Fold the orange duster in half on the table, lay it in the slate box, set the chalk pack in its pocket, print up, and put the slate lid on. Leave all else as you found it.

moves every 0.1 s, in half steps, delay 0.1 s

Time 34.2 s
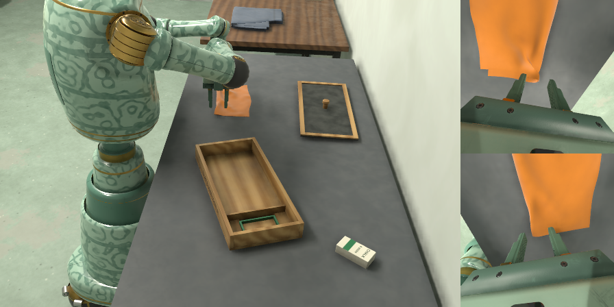C535 R497719641500600500600500499044e508651571 L496720696500600500400500501044e425670712

R491534501 L506532498
R497526499500500500500 L502526499e497516485
R500512500 L498514501
R499506498
hold
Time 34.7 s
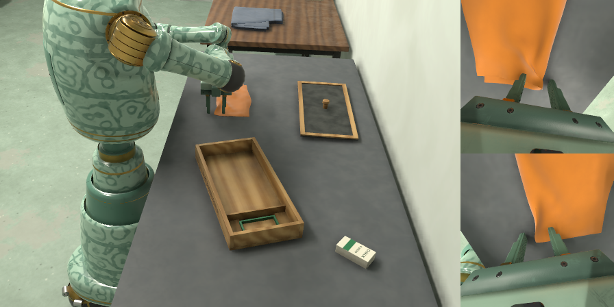C535 R496725642500600500600500499044e505655572 L497726696500600500400500501045e426673708

hold
R504504499499500503489 L504504499499500503489
R509504499499500503478 L509504499499500503478
R512506499 L511504498
R512506499500500500490 L509504499500500500490
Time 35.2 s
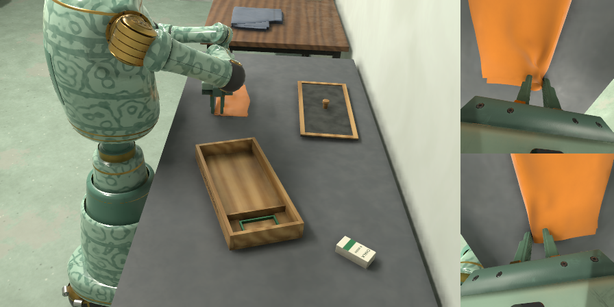C535 R497725642500600500600500499023e505655572 L498726696500600500400500501022e427673708

R514506500500500500490 L513504501
R516506499500500500493 L513504501500500500494
R518506498500500500493 L514504500500500500494
R517506496 L514506503
L509504503
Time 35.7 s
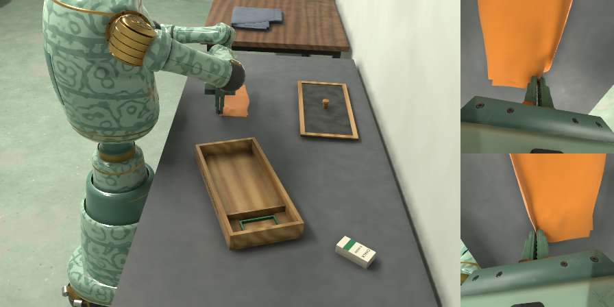C535 R499725642499600500600501499003e505655572 L501726695500600499400500501005e429674707

R509506496499500498495
hold
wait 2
R509492499 L506490501
R514474500 L509474499
R518450502 L514450500
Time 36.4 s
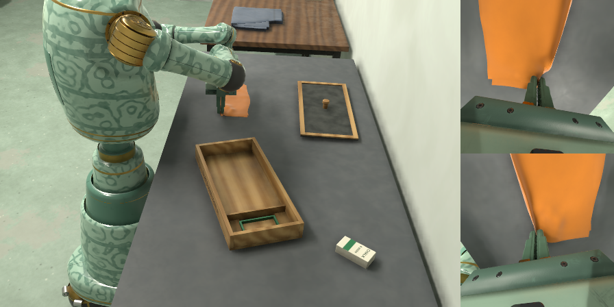C535 R500725642500600500600500499002e506654572 L502725695500600499400500501005e431673706

R519432499 L518430498
R519422499 L521420498
R522418500 L523416499
R523416499498500501500 L522416497e536458514
R524418493 L521414496e537456512
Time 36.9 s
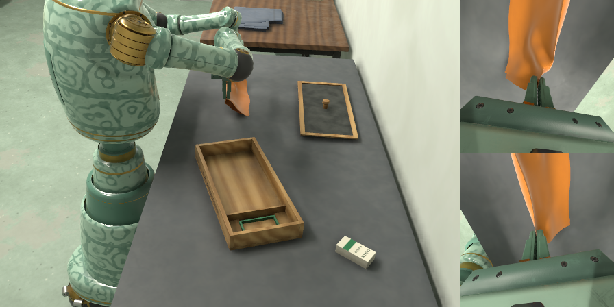C535 R506707642500600501600500499002e511644571 L507708695500600500400500501005e437666710

R527420482499498498500 L519418482500498500500
R528424467499494498500 L518422466499496498500
R532434447499492496500 L514434445499492496500
R533448430498490494500 L509446427501488494500
R532464414500486493500 L503464411501486494500e534480487
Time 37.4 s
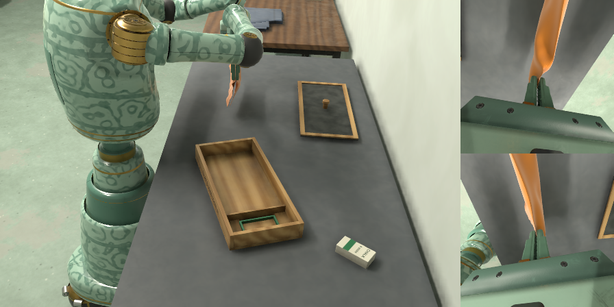C535 R513687636502600501600498503002e517631563 L512687688502600500400502497005e446654713

R530478405500484493500 L500476403500484493500e536490478
R530486401500484493500 L499484397500484493500e539492472
R528488402499484491500 L497486398500484493500e541488468
R526488406499484491500 L496486404503484493500e542486465
R524490414500486493500 L496488411501486494500
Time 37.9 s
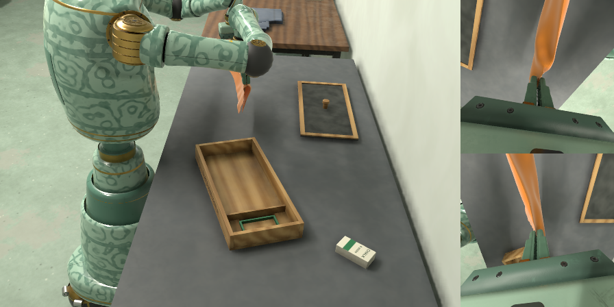C535 R521680612509600502598490516002e521627539 L513681663509600502402509483004e456649708

R521492431499490496500 L496490428501488494500
R516494448499492496500 L496494447499492496500
R508496473 L498496472
L499498491
L498498501500500500500
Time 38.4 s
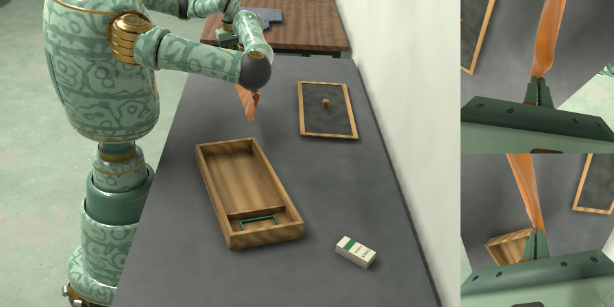C535 R526678595514599504596486525002e518627522 L512679647513599504404514475005e464646700

hold
hold
R499500498
hold
hold
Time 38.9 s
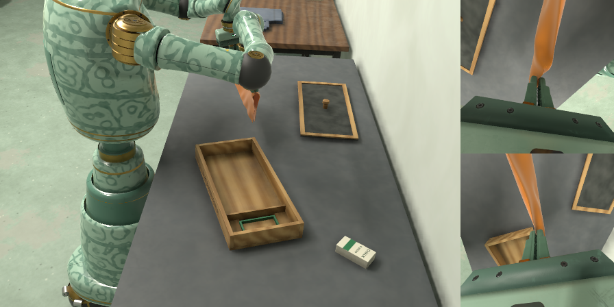C535 R526678596514599503596486525002e518627522 L512679647513599504404514475005e464646701

hold
B500498500
B498493500
B497486500
B495478499
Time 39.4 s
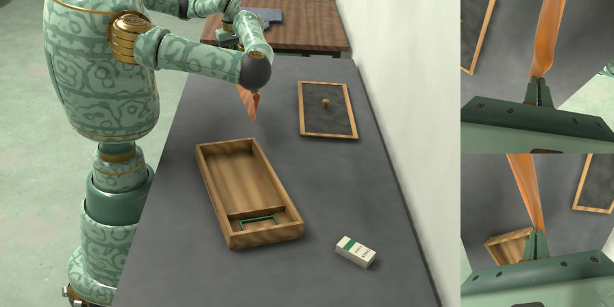C535 R526678595514599503596486525002e518627520 L512679646513599504404514475005e464646699

B494472499
B493466499
B491460499
B490455499
B490452499
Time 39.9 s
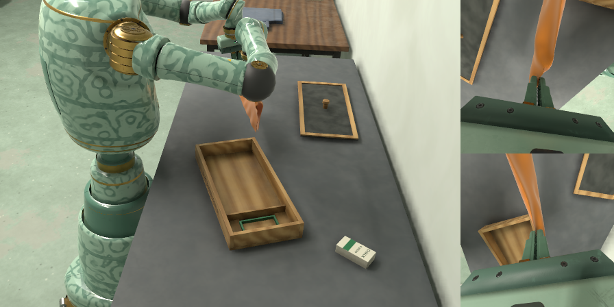C535 R528678578514599503596486525002e520627504 L514679629513599503404514475005e466646683

B489449499
B488448499
B488446499
B489447499
B489449499
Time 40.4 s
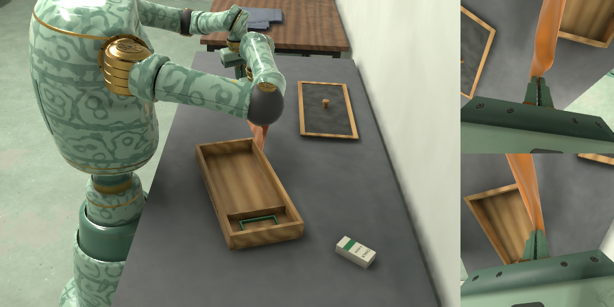C535 R530678553514599503596486524002e522627476 L516679604513599504404514475005e469646656

B490452499
B490455499
B491461499
B492466499
B494472499
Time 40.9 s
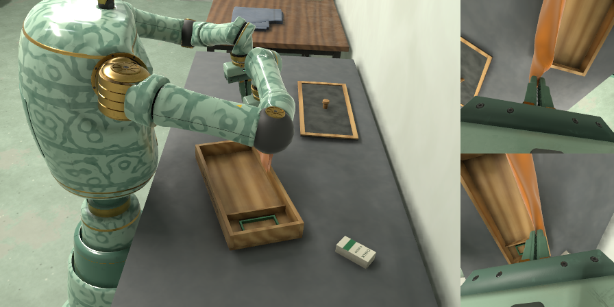C535 R533678527514599503596486524002e524627451 L519679578513599504404514476005e472646630

B496479499
B497486499
B498493500
hold
hold
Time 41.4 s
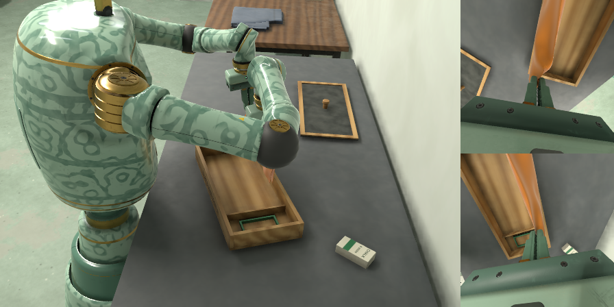C535 R534679514514599503596486523002e525627441 L520679565513599504404514476005e473646620

hold
hold
hold
hold
hold
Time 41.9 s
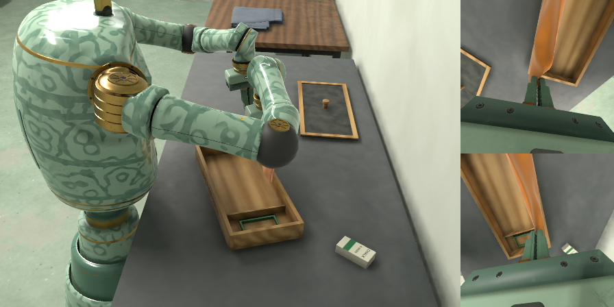C535 R534678514514599503596486524002e525627441 L520679566513599504404514476005e473646620

hold
hold
hold
R503514493 L503516493
R506532487 L506534487
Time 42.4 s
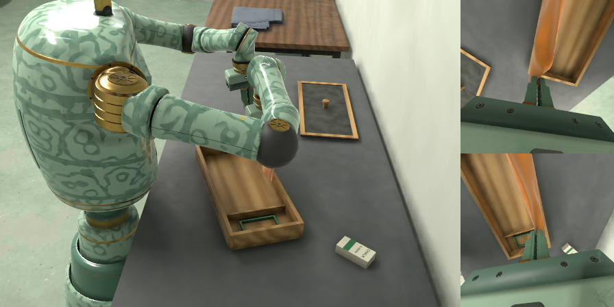C535 R534678514514599503596486524002e525627441 L520679566513599504404514476005e473646620

R509548484500498500500 L508550483
R512554485 L512556485
R511558491 L512562492499498498500
R508560497500500500500 L508562497e477554477
R497560499 L496560498e472552483
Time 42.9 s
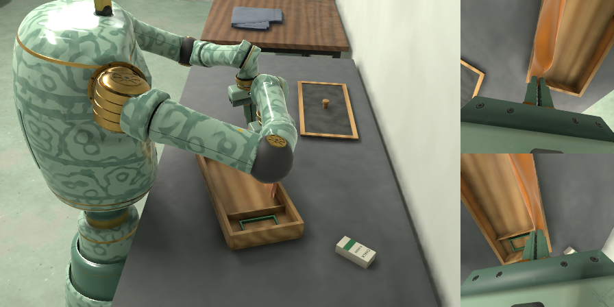C535 R536691511513599503596486524002e522635438 L523691562513599503404514475005e471656615

R482556498501500497500 L483556497
R466548492501500494500 L468552492501500494500
R459542489503500493500 L458544492503500493500
R453540488503498493500 L453540491503500491500
R453538488502500492500 L455538489503500491500
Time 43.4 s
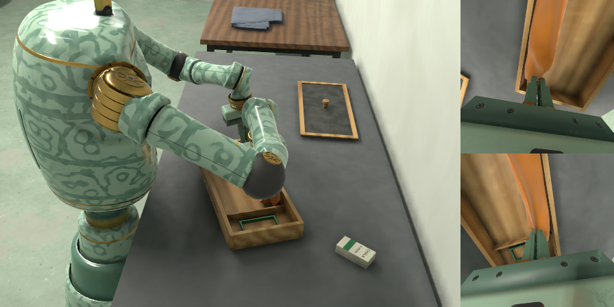C535 R531705510516599504596483524002e519644436 L518706561516599504404516475005e463667613

R453536488502500492500 L453538488502500492500
R452534489502500492500 L453536488503500493500
R453530488 L455530489502500496500
R456524488501500497500 L456524491501500497500
R459518489 L457520490
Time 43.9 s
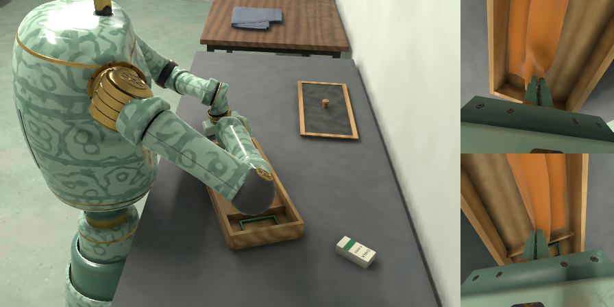C535 R519715507523597505594477524002e515651433 L506715558523597506406523476005e453674614

R462514489 L462516489
R474510493 L475510495
R488506496500500500534 L489504498502500499532
hold
hold
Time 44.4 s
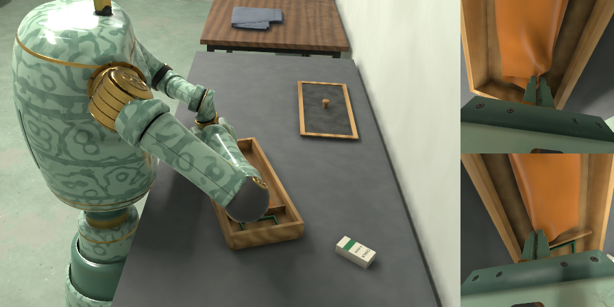C535 R511718505523597506594476524019e512654432 L498719556524597506406524476022e449677615

hold
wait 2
R500478500 L498486501
R502458499500502500503 L498472501e507496500
R515446490500516500500 L497460507499496503500e511492505
R532444479499532503503 L494454516499492503500
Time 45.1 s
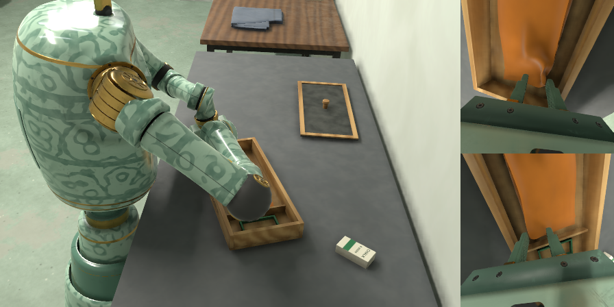C535 R511714505523597506594476524039e513652432 L498716556524597506406525476037e449676615

R544458473499544506500 L492450527499488503500
R552478470499550506504 L488450537499484503500
R555490468499554506500 L482460553499476506500
R554496466501554504503 L480472567498470508500
R554500466501554504500 L477480573498468508500e469468554
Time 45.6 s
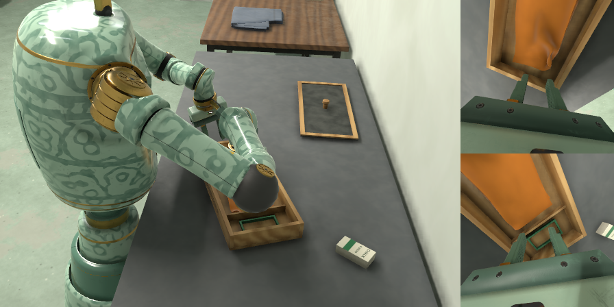C535 R521705499520598498597479491046e515644428 L496705562521597507409522466037e452669622

R553502467501554504503 L475484574497466507500e461472553
R553502467502554503500 L473488575496466508500e456470553
R554500469502554503504 L476488576496466508500e453466553
R554500469502554503500 L478486575497466507500e450464548
R552502470504554502503 L477488573496466505500
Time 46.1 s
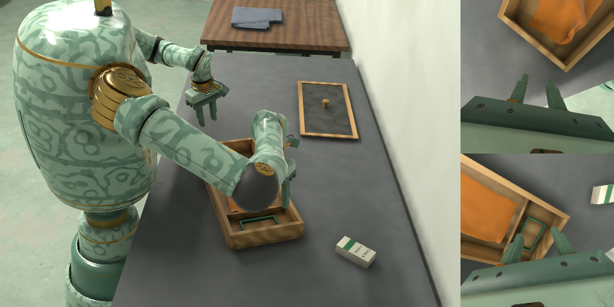C535 R536706490513599491582484444056e515640425 L489701582512599509422515440037e441661637

R554502469504554502500 L474488573494466506500
R554502469504554502504 L474488573494466506500
R552502470504554502500 L477488573494466506500
R554500469506554501503 L477488573493466504500
R555500471504552499500 L477488570493468504500
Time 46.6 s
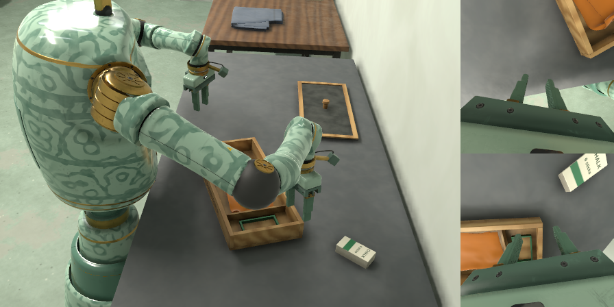C535 R550706482505599490545489411063e515639424 L483697601505600507444508418037e426650647

R555500471504554499504 L477488570495468503500
R555502471504554499500 L480488564495470503500
R555502471504554499503 L483490554494476502500
R555502471504554499500 L486492541496480501500
R555500471505554497504 L491494530497486499500
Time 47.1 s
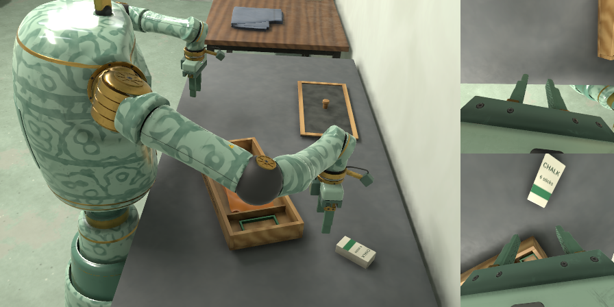C535 R566707473499600494492494401073e517638427 L477694620500600501471501404037e412638653

R555500471505554497500 L495496518498492501500
R556500472505554497503
R554502473502552496500 L498500501
R549502477502546496500
R532500483502530496500
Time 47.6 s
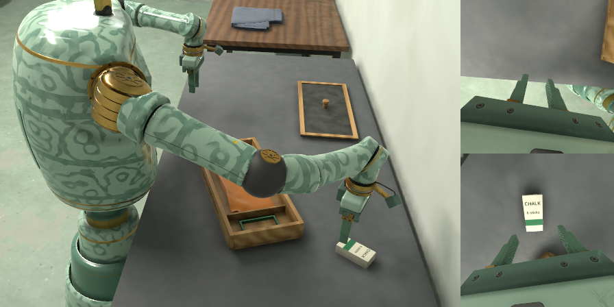C535 R579707466498600499449498414080e520638433 L476694625500600499478499403037e409635653

R514498493501512497500
hold
L500498500
hold
hold
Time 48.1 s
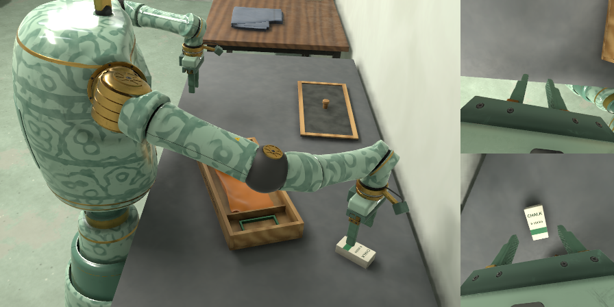C535 R585707463500600500434500425080e521638435 L476694625500600499478499403037e409635653

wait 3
R497498499 L499498498
hold
R499500498
hold
hold
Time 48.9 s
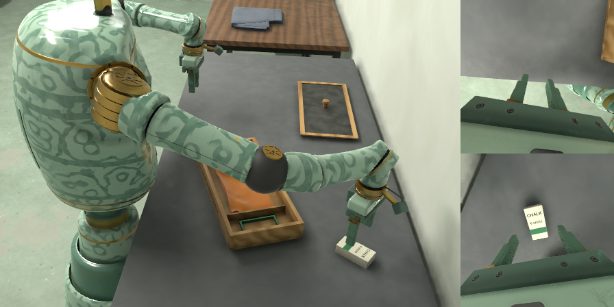C535 R585707463500600500434500424080e520638435 L476693625500600499478499403037e409635653

R500516500
R499534498
R499548498
R501552497501502497500
R500550500
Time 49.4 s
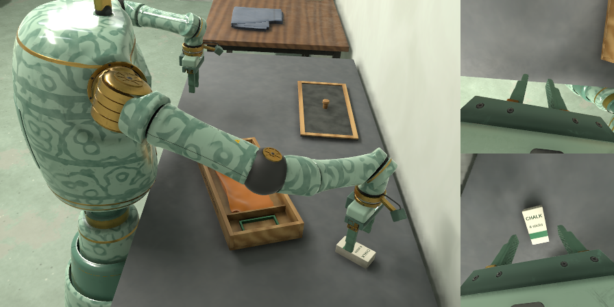C535 R585714463499600500434499424080e520641437 L476693625500600499478499403037e409635653

R500540500
R500522500
hold
hold
hold
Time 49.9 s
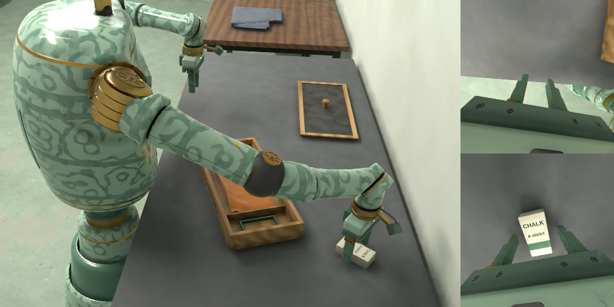C535 R585722463500600500434500425080e520645441 L476693625500600499478499403037e409635653

R498498501500500500460
R498498501500500500460
R499498498500500500460
R499500498500500500489
hold
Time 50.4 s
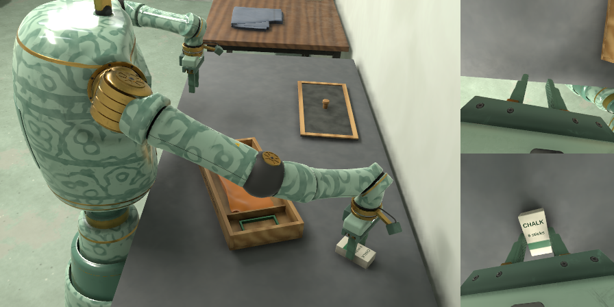C535 R585722463500600500434500425043e520645440 L476693625500600499478499403037e409635653

hold
R500488500
R500468500
R497438499500498500500
R492414503
R472414512501486502500
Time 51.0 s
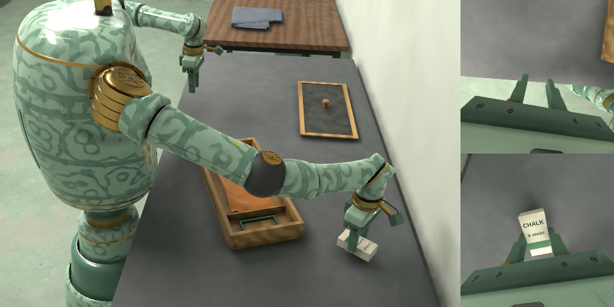C535 R585713463501600500435501424043e520642437 L476693625500600499478499403037e409635653

R437434525501470502500
R408462535499456503500
R396484538499452503500e473486446
R392496541499450503500
R391500542501448502500
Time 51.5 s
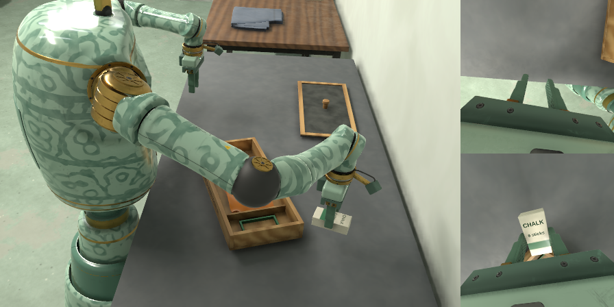C535 R566701471501600500462500408043e515636422 L476694625500600499478499403037e409635653

R391500542501448502500
R391502542501450504500
R395504541499450503500
R400506541499452503500
R414514533501460502500
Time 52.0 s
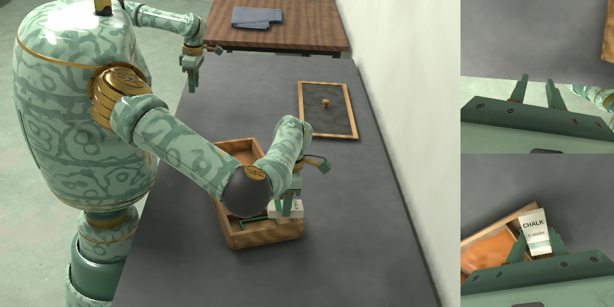C535 R538702482501600500507500400043e511636416 L476693625500600499478499403037e409635653

R436526523501470502500
R461526514501482502500 L499500498
R483516507
hold
R500500500
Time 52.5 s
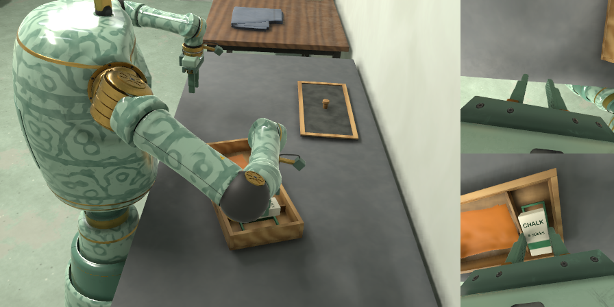C535 R527707486500600500525500403043e510640417 L476694625500600499478499403037e409635653

hold
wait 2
R500518500502500492500
R500536500503500486500
R499542498504498485500
R499538498504498488500
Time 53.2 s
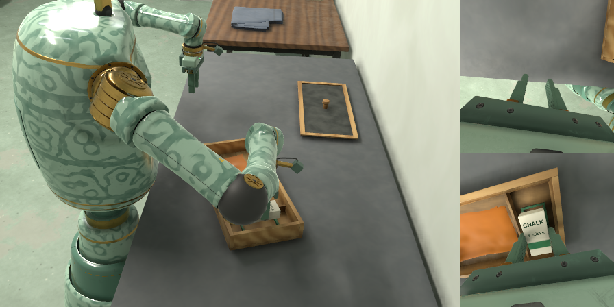C535 R527710486503600501525500403043e509642416 L475694625500600499478499403037e409635653

R499528498502500492500
R497518499
R494510499
R492506498
R494504499501500502500
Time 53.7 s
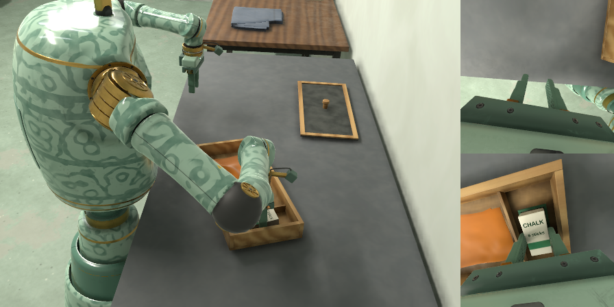C535 R526718486511599503525500403043e507646416 L476694625500600499478499403037e409635653

R497506499499500506500
R500510500496500515500
R500510500496500519500
R500506500497500514500
R500500500
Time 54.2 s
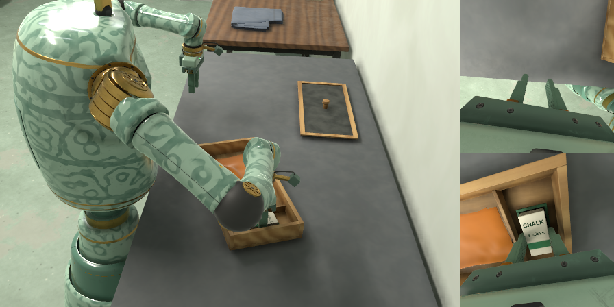C535 R526720486502600501525500403043e508646418 L476694625500600499478499403037e409635653

hold
hold
R500500500500500500510
hold
hold
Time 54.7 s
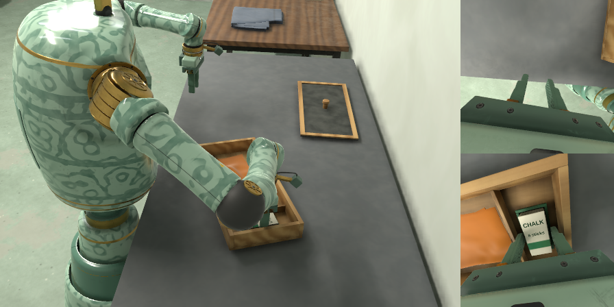C535 R526720486500600500525500403054e508646418 L475694625500600499478499403037e409635653

hold
R500490500 L504500514500492500504
R499474498 L516504538500480500500
R498454494500496500500 L526508564500470500507
R500440486500490500500 L534512583500462500500
R503434472500484500500 L539514594502456499506e517518496
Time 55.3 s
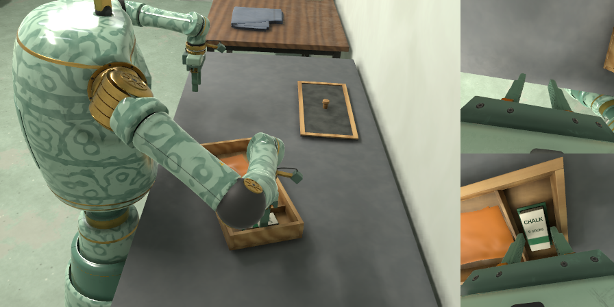C535 R526715485500600500526500403053e509644417 L479695632500600499490499401047e409635653

R502436456498474501500 L542514599502452499500e524526493
R502444441498466501500 L542514599502452499507
R504452430500460500500 L541514598502452499500
R503462426500458500500 L539514599502452499506
R502468427498458501500 L542514599502454499500
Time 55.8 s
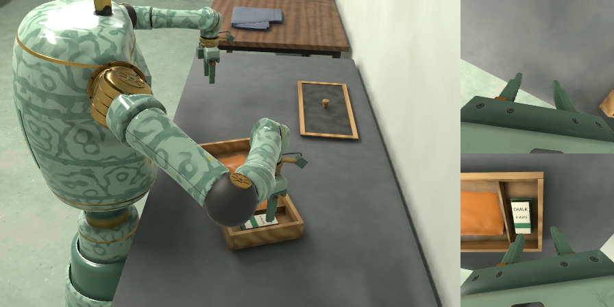C535 R527700473500600500549500413053e502633406 L489699657500600499531499405060e417641652

R501476437498462501500 L538512590502458499504
R503480450500470500500 L531510575503464501500
R501486466500480500500 L521506553503474501500
R499494484
L502500506
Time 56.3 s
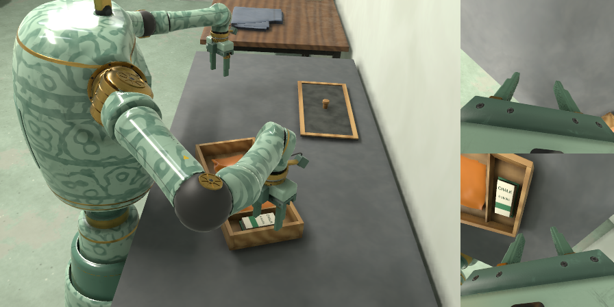C535 R528693458500600500573500432053e492626396 L498702678499600498562499421070e432644648

hold
L500500500502500499500
hold
hold
B500502497
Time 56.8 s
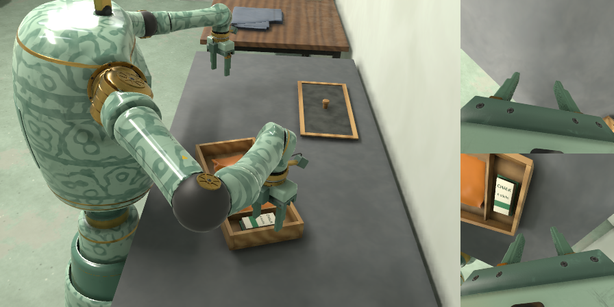C535 R527693458500600500574500432053e492626396 L498702679500600500563500422070e433645648

B500507490
R500498500 B501515478
B502523467
B502531456
L499500503 B503537446
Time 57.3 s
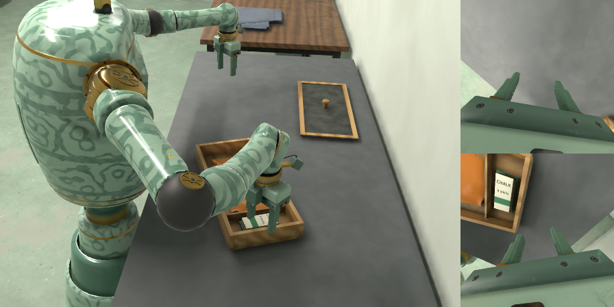C535 R523693457500600500569500428053e483626398 L506702680500600500558500419070e439645653

B504543437
B505548430
B505552424
B505554422
B506555420
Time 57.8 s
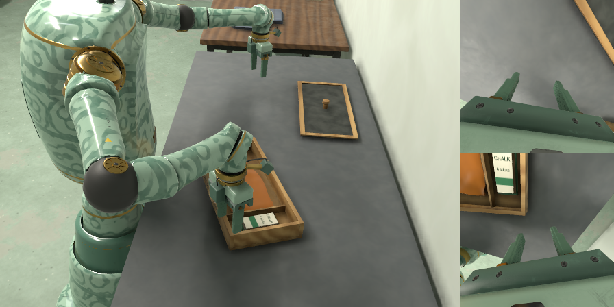C535 R503693457500600500551500414053e451626409 L539702678500600500537500407070e467645667

B506556419
B505554422
B505551426
B505547431
B504542439
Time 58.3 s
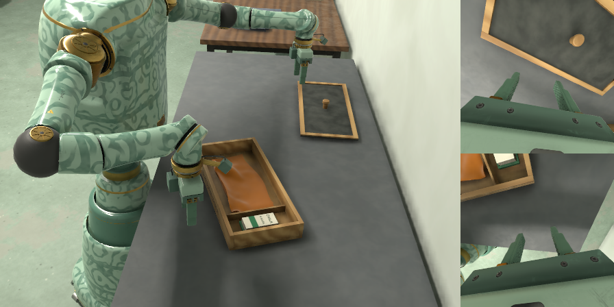C535 R481693463500600500527500404053e415626432 L573702667500600500512500401070e505645675

B503537447
B502530457
B501522468
B501514480
B501506491
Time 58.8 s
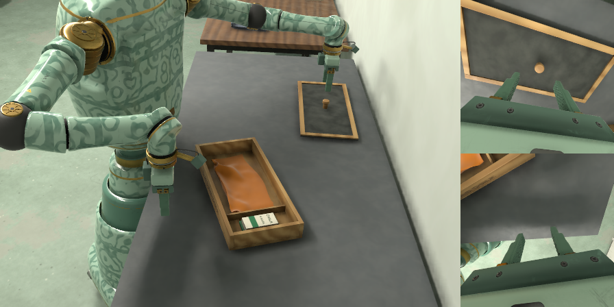C535 R466693472500600500506500400053e397626452 L598702652500600500491500400070e529645674

hold
hold
hold
hold
hold
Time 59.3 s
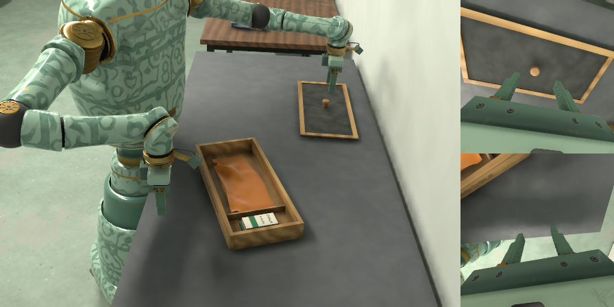C535 R465693472500600500504500400053e396626453 L600702650500600500490500401070e531645674

hold
hold
L498514504
L496530508
L494546509
